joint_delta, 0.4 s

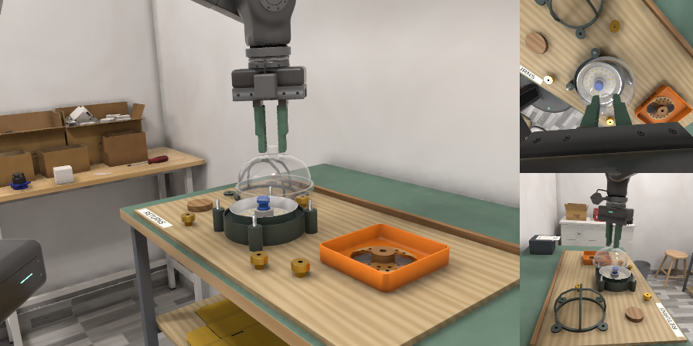R joints -23 36 77 0 66 -60, 570 146 156, 0 0 -100, 99 -11 0, 21. Torso joints 413. Camera 616 -608 298, -9 97 -24, 100 8 -5

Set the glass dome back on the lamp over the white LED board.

R494482535501486505494
